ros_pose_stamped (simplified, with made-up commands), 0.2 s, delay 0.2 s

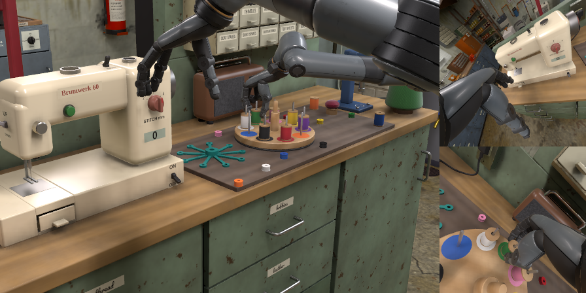R 702 -282 70, 0 0 -100, 99 -16 0, 26, tips 16 24 123, 25 66 125, 6 68 125, -13 42 57. L 529 356 295, 0 0 -100, -98 -21 0, 96, tips 17 13 122, 29 -106 123, 6 -107 125, -18 -107 121. Camera -10 1158 538, 47 -82 -34, -86 -50 1
right_pose: {position: {x: 0.7024, y: -0.2815, z: 0.0705}, orientation: {x: 0.762, y: 0.647, z: -0.001, w: 0.000}}
right_gripper: {position: 0.0262}
right_thumb: {thumb_x: 0.0161, thumb_y: 0.0244, thumb_z: 0.1233}
right_index: {index_x: 0.0253, index_y: 0.0664, index_z: 0.1246}
right_middle: {middle_x: 0.0056, middle_y: 0.0677, middle_z: 0.1246}
right_ring: {ring_x: -0.0134, ring_y: 0.0417, ring_z: 0.0567}
left_pose: {position: {x: 0.5287, y: 0.3560, z: 0.2953}, orientation: {x: -0.777, y: 0.629, z: -0.001, w: 0.002}}
left_gripper: {position: 0.0960}
left_thumb: {thumb_x: 0.0169, thumb_y: 0.0126, thumb_z: 0.1220}
left_index: {index_x: 0.0291, index_y: -0.1060, index_z: 0.1235}
left_middle: {middle_x: 0.0056, middle_y: -0.1069, middle_z: 0.1246}
left_ring: {ring_x: -0.0180, ring_y: -0.1070, ring_z: 0.1210}

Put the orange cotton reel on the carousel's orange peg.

right_pose: {position: {x: 0.7026, y: -0.2814, z: 0.0716}, orientation: {x: 0.762, y: 0.647, z: -0.001, w: 0.000}}
right_gripper: {position: 0.0374}
right_thumb: {thumb_x: 0.0171, thumb_y: 0.0196, thumb_z: 0.1233}
right_index: {index_x: 0.0263, index_y: 0.0735, index_z: 0.1246}
right_middle: {middle_x: 0.0056, middle_y: 0.0733, middle_z: 0.1246}
right_ring: {ring_x: -0.0134, ring_y: 0.0399, ring_z: 0.0641}
left_pose: {position: {x: 0.5288, y: 0.3559, z: 0.2953}, orientation: {x: -0.777, y: 0.629, z: -0.001, w: 0.002}}
